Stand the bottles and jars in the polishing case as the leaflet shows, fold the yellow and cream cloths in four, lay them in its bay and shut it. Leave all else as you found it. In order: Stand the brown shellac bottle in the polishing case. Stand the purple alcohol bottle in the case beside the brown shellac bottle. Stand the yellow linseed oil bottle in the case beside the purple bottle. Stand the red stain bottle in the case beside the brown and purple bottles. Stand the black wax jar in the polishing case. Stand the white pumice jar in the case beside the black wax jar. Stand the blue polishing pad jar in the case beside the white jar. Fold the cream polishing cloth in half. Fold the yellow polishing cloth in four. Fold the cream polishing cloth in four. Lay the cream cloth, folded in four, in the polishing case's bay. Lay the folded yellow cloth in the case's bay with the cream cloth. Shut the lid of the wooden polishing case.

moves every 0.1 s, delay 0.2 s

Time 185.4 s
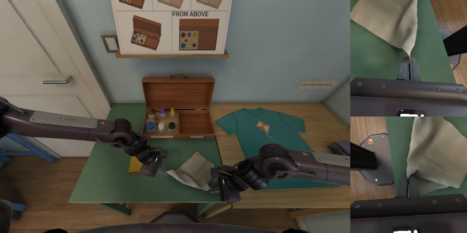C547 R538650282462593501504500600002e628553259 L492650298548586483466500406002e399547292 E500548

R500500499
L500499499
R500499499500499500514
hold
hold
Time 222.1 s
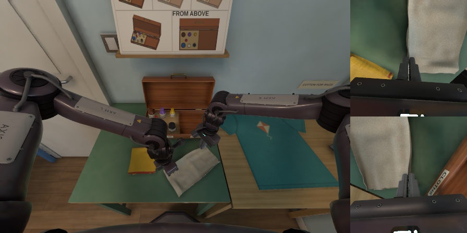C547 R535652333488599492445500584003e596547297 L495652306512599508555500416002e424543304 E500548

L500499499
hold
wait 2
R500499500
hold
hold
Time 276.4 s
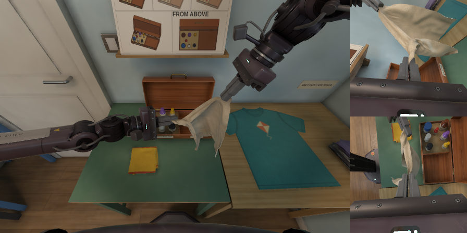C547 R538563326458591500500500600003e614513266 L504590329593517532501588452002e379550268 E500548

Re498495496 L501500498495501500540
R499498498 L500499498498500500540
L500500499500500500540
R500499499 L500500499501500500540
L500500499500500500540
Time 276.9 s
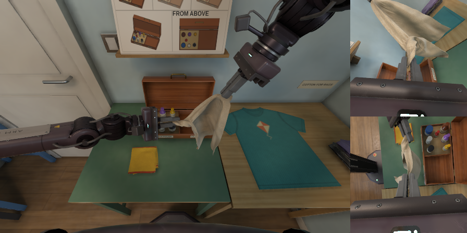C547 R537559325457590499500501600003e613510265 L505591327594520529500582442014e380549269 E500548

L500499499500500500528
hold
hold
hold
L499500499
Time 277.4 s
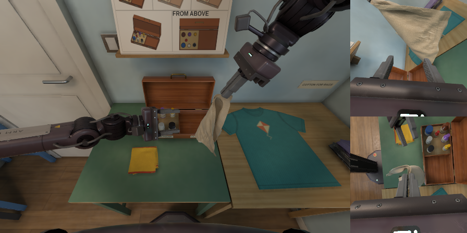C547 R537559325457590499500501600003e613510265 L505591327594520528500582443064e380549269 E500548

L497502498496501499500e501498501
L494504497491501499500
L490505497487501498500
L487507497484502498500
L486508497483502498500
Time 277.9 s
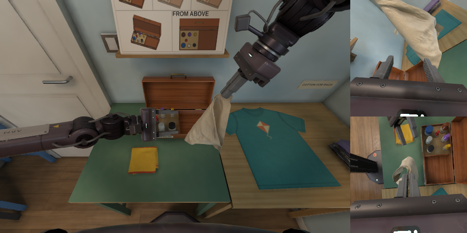C547 R537559325457590499500501600003e613510265 L503592327594521526500576435064e379548269 E500548

L486509497482502497500
L488510496482502497500
L490510497482502497500
L493511498482502497500e502502506
L494512497482501497500e504502507
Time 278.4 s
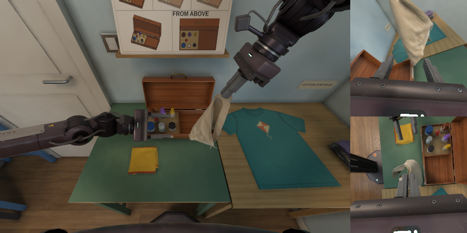C547 R537559325457590499500501600003e613510265 L496597326596523515501551414064e378550265 E500548

L494512498482501497500
L494512498483501497500
L494512497483501497500
L495511498484501497500
L496508498487501497500
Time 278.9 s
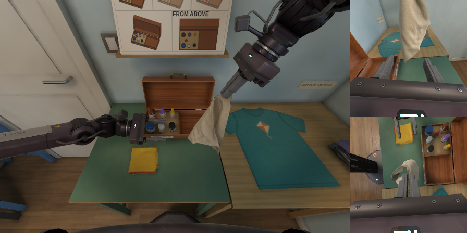C547 R537559325457590499500501600003e613510265 L493605325598520505501518402064e379552267 E500548

L497506498491500498500
L499502499496500499500
L500500499499500500500
hold
hold
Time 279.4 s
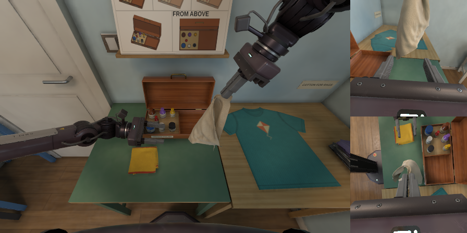C547 R537559325457590499500501600003e614510265 L491608325599517500500500400064e380555269 E500548

hold
hold
hold
L501499499
hold
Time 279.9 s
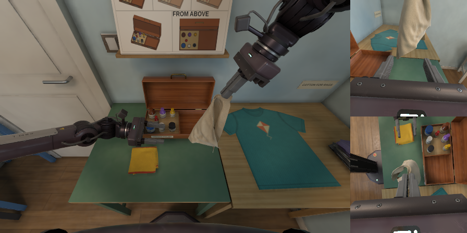C547 R537559325457590499500501600003e613510265 L491608324598517501501500400064e380555269 E500548

hold
L500499498
hold
L500499499
hold
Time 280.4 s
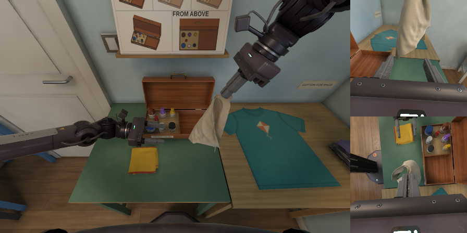C547 R537559325457590499500501600003e613510265 L491608324598517501501500400064e380555269 E500548

hold
hold
hold
hold
hold
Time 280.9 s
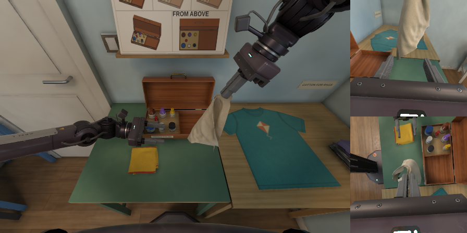C547 R537559325457590499500501600003e613510265 L491608324598517501501500400064e380555269 E500548

hold
hold
hold
hold
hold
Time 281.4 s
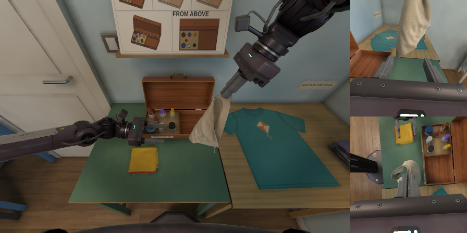C547 R537559325457590499500501600003e613510265 L491608324598517501501500400064e380555269 E500548

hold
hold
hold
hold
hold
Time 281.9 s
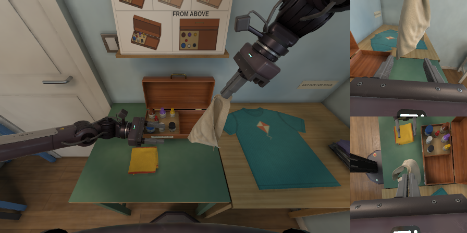C547 R537559325457590499500501600003e613510265 L491608324598517501501500400064e380555269 E500548

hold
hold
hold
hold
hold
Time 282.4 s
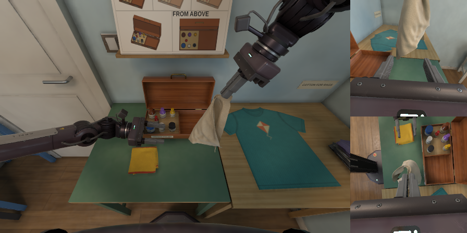C547 R537559325457590499500501600003e613510265 L491608324598517501501500400064e380555269 E500548

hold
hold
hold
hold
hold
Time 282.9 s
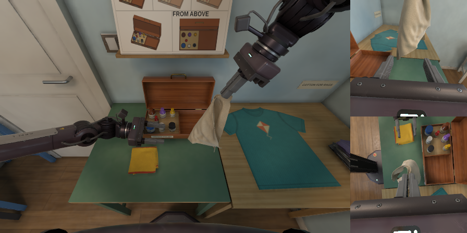C547 R537559325457590499500501600003e613510265 L491608324598517501501500400064e380555269 E500548

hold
R500499499501504500500 L502497498500498500486
R501499500501509500500 L505496497500496499500
R502498501500513501500 L507495496500495499500
R502498501500516501500 L508494495501494499500
R502498502500518500500 L509493495501492499500
R502498502500518499500 L510492495500491499500
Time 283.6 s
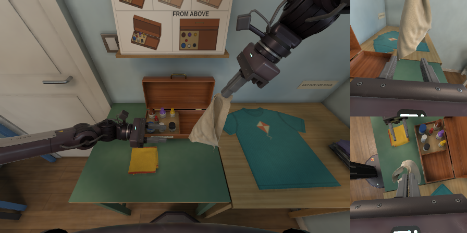C547 R538559326457590506515500599003e615512263 L493606324598516507507500400050e379555267 E500548

R502497502500518500500 L510491494500490499500
R503497502501518500500 L510490494501490499500
R503498502501518500500e500498496 L511490494501490498500
R503498502500518500500 L512490494500490498500e502502502
R503498501500518500500 L511491494500490499500e502501503
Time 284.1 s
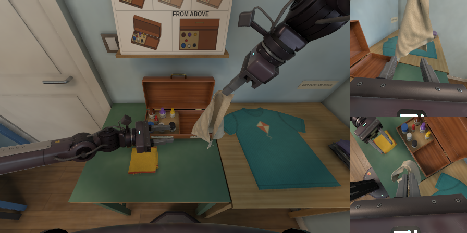C547 R539558327462590521548500588003e618514262 L499602321596514524524501403050e377556263 E500548

R503497502500518500500 L511491494501490499500e502503504
R503497502500519500500 L511491494501490498500
R503498501500518500500 L511491495500490498500
R503498501500518500500e495492501 L511493497500491499500
R503497501500518500500e492486497 L512495499501493499500
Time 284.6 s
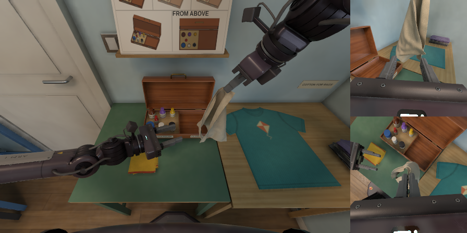C547 R540557329472590533576500566003e617512260 L505597319590511542543501410050e378558265 E500548

R503497501501518500500 L511495501501495499500
R503498501501518500500 L509496502500495499500
R503498501500518500500 L508497502500496500500
R503498500500518500500e488487503 L508498502500497500500
R503497500500518500500e487484499 L507499502501497499500
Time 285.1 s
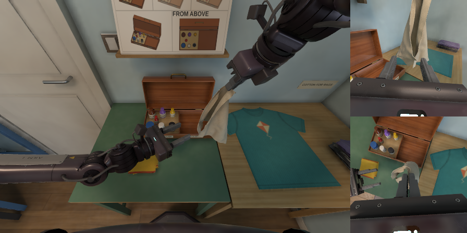C547 R542556330484590541593500536003e614507260 L511594319584509553553500415050e382562271 E500548

R504497500500517500500e486483498 L506499502501497499500
R503498500500513500500e488488500 L506498502500498500500
R502499500500509500500 L506498502500498500500
R501499499500505500500
hold
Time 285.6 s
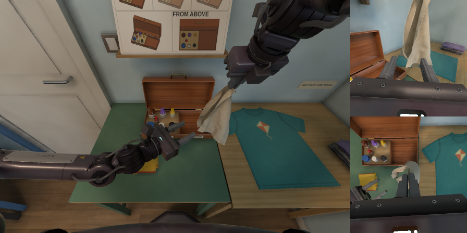C547 R544555331497590544600500507003e608500260 L515594321582509557557500418050e386565276 E500548

R500499498 L500499499
hold
hold
hold
hold
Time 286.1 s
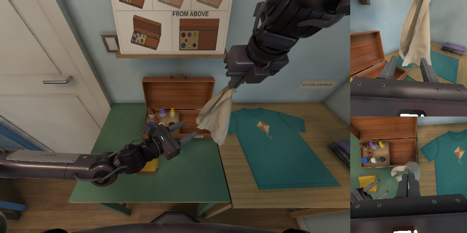C547 R544555331498590544600500504003e607499260 L515594321581509558558500418050e387565277 E500548

hold
hold
hold
hold
hold
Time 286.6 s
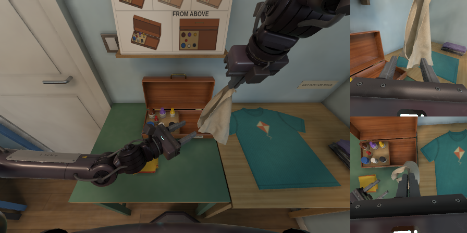C547 R544555331498590544600500504003e607499260 L515594321581509558558500418050e387565277 E500548

hold
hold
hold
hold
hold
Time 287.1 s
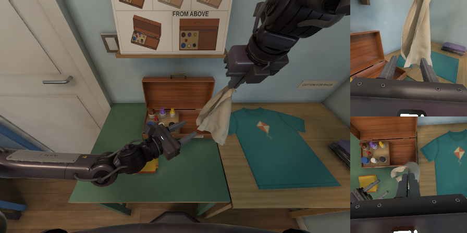C547 R544555331498590544600500504003e607499260 L515594321581509558558500418050e387565277 E500548

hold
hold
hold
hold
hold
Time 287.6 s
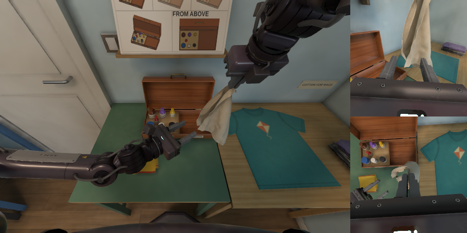C547 R544555331498590544600500504003e607499260 L515594321581509558558500418050e387565277 E500548

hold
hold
L502500505500500500476
L505501511
L507502513
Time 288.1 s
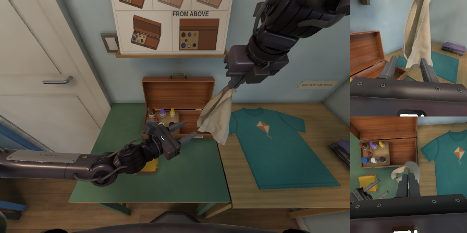C547 R544555331498590544600500504003e607499260 L515594322581509558558500418050e387565277 E500548

L507502513
L509501512
L511501511
L513501510e513500514
L513502509e514500514
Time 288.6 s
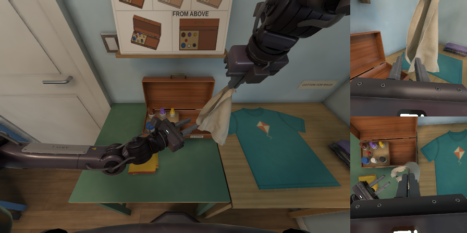C547 R544555331498590544600500504003e607499260 L520595329581509557558500418026e390566282 E500548

L513502509
L512501508
L507500503
hold
hold
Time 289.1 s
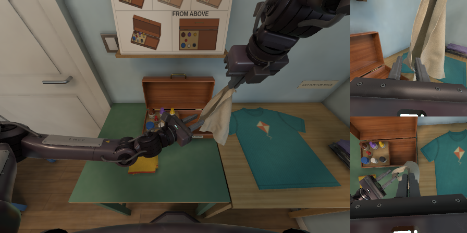C547 R544555331498590544600500504003e606499260 L527596335581509558558500418026e397567288 E500548

L499499499
hold
hold
L499500499
hold
hold
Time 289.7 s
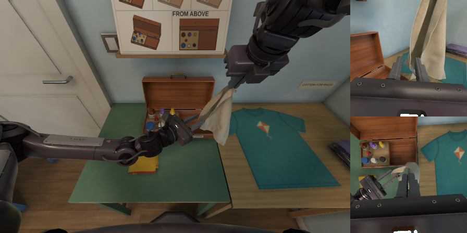C547 R544555331498590544600500504003e607499260 L527596335581509558558500418026e398567288 E500548

hold
L500499499
hold
hold
L501499499500500500474
L501499498
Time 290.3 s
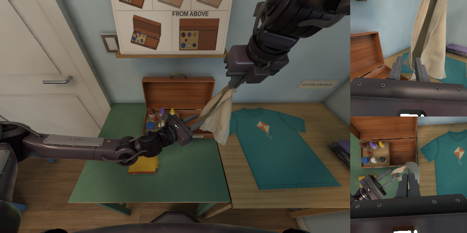C547 R544555331498590544600500504003e607499260 L526596335581509558558500418026e398567288 E500548

L501500498
L501500498
hold
hold
L500499499
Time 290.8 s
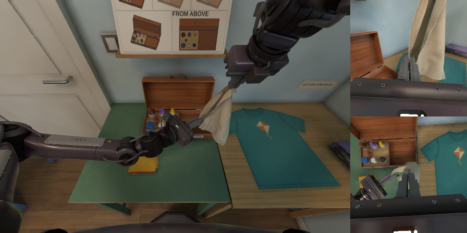C547 R544555331498590544600500504003e607499260 L527596334581509557558500418002e398567289 E500548

hold
hold
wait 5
R500502499500496500500 L497499499500501503500
R500505500500491500500 L494497499498503506500
R501507501500487499500 L491495499497505509500
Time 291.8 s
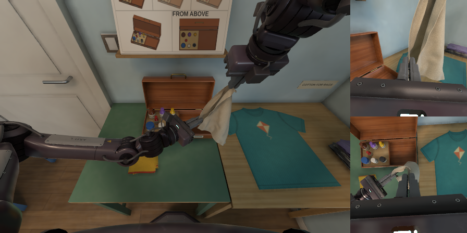C547 R544555331498590544600500504003e607499260 L527596334581509558558500418002e398567289 E500548

R501508501500484499500 L488495499496506512500
R500509501499482499500 L486495499496506514500
R501510500499482499500e509510499 L485495499496506514500e492468495
R501510500500482500500e509510498 L485495499495507514500
R501509500500482500500 L485494499495507515500
